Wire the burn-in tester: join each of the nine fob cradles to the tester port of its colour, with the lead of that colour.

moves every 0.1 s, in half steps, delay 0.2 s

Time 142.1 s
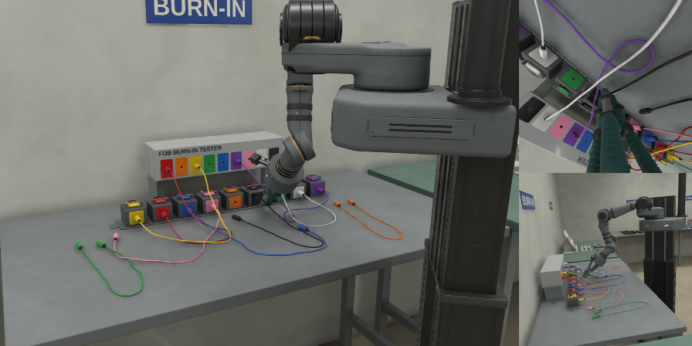C515 R509620612475570567525572435008e527510569

R492498514498500498500
R492500514
R493500515500500500500
R493500515
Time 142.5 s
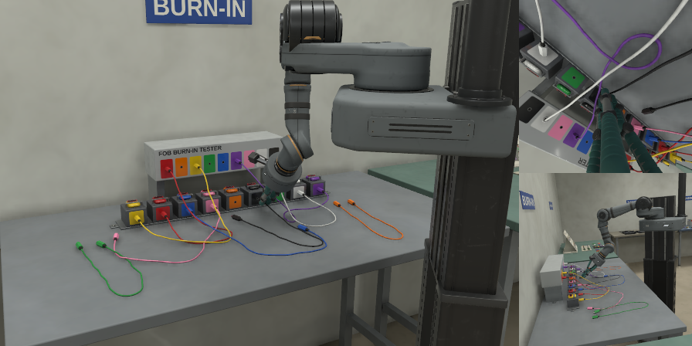C515 R507619614475570566525571434008e526509570

R493498515504498499500
R490496522
R487496529504498501500
R485494533506496501500
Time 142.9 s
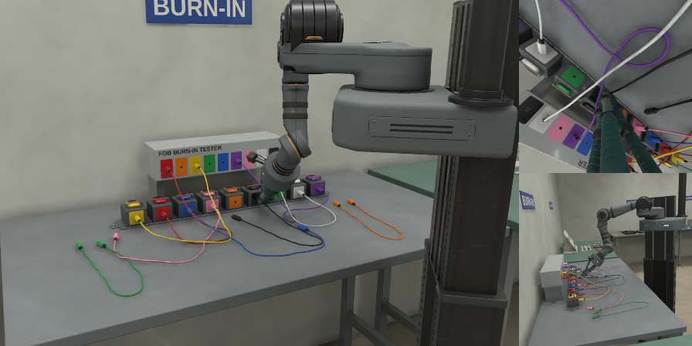C515 R506620616475571566526571434008e524509570

R487492533
hold
R494496513505502503500
R501498504502504502500
